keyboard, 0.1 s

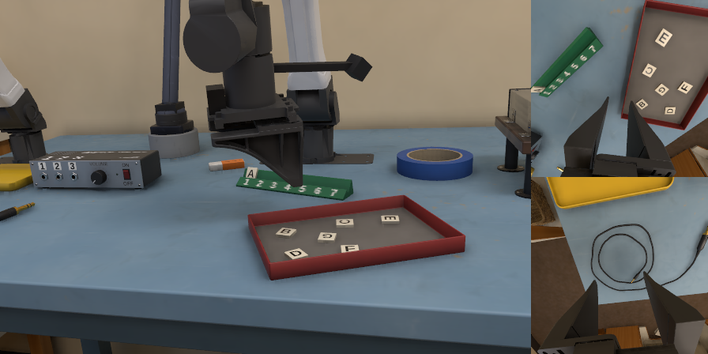R -580 107 696, 1 100 7, 98 0 -19, 75. L 23 164 589, 1 99 10, 13 10 -99, 34. Camera 226, -2 27 96, 100 7 0

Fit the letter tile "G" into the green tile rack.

L> d10 r3 s20 k2 e5 j3
